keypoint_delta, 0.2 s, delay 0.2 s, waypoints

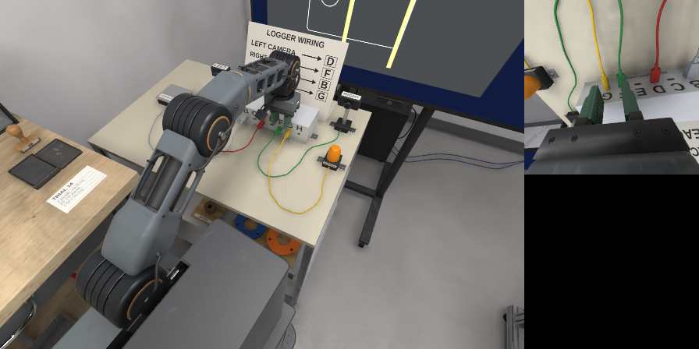R 46 596 661, 0 100 1, -89 0 46, 30. Base. Camera 706, -2 80 60, 100 3 0

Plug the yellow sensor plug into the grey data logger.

R430453493552501474449501528 B500500500
